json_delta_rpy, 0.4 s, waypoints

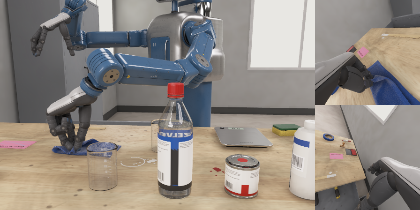R 777 -63 1225, 0 0 -100, 100 0 0, 136, tips 21 -15 175, 30 148 177, 6 149 178, -18 150 173, -40 147 146. L 910 453 933, 2 -3 -100, -54 84 -4, 0, tips 21 -55 178, 32 -73 179, 13 -74 178, -14 -57 87, -30 -57 78. Camera 1197 1218 1199, -62 -76 -18, -77 63 0

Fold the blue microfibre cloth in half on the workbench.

{"right": {"position": {"x": 0.0, "y": 0.2, "z": 0.0}, "rotation": {"roll": 0.1, "pitch": -0.1, "yaw": 0.0}}, "left": {"position": {"x": 1.0, "y": -2.4, "z": 3.6}, "thumb": {"thumb_x": 5.3, "thumb_y": -44.5, "thumb_z": -20.9}, "index": {"index_x": -4.5, "index_y": 23.9, "index_z": -10.0}, "middle": {"middle_x": -5.8, "middle_y": 18.8, "middle_z": -11.1}, "ring": {"ring_x": 0.0, "ring_y": -1.4, "ring_z": -5.2}, "little": {"little_x": -0.6, "little_y": -1.8, "little_z": -5.1}}}
